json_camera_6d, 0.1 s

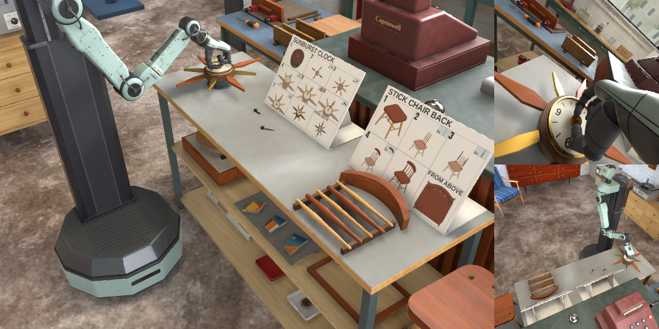R -120 -426 2303, 7 80 60, 86 -35 37, 8, tips 19 36 130, 28 72 131, 8 54 84, -14 51 74. Base. Camera 1105, -5 -80 -60
{"arm": {"position": [-0.120, -0.426, 2.303], "rotation": [-0.508, -0.491, 0.707, 0.859, -0.354, 0.371], "gripper": 0.008, "thumb": [0.019, 0.036, 0.130], "index": [0.028, 0.072, 0.131], "middle": [0.008, 0.054, 0.084], "ring": [-0.014, 0.051, 0.074]}, "base": [0.000, 0.000, 0.000]}

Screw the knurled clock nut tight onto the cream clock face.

{"arm": {"position": [-0.120, -0.425, 2.303], "rotation": [-0.508, -0.491, 0.708, 0.859, -0.353, 0.371], "gripper": 0.000, "thumb": [0.026, 0.047, 0.125], "index": [0.026, 0.063, 0.126], "middle": [0.008, 0.054, 0.083], "ring": [-0.013, 0.051, 0.074]}, "base": [0.000, 0.000, 0.000]}
